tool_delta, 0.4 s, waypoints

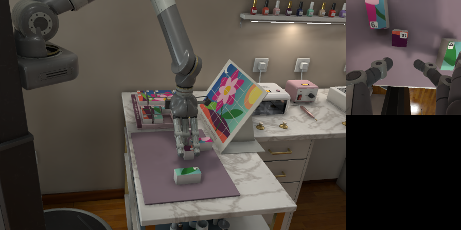R 67 611 1055, 0 100 1, 22 1 -98, 42, tips 0 -34 176, 30 113 166, 0 32 178, -30 124 157. Base. Camera 717, 3 44 90, 100 -6 0

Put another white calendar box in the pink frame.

R499629515499500499500t500499500i500506495m500499500r500500500
